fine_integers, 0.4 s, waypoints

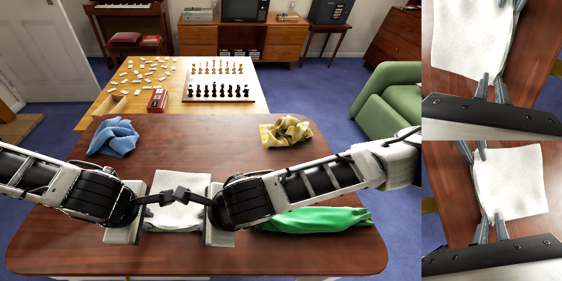R 298 19 823, 22 34 -91, 97 -4 22, 15. L 301 150 822, 22 -7 -97, -97 3 -22, 15. Base. Head 0 46. Camera 121 0 1276, 70 0 -72, 0 -100 0
29824,1852,82286,-21089,-21194,-6247,1530,30082,15017,82181,-20917,21775,-3126,1504,0,0,0,3,7989

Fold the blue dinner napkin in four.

28284,1553,83403,-20931,-20666,-5093,1530,28650,15392,83325,-21518,22310,-2116,1504,-9,-1,1,2,7981
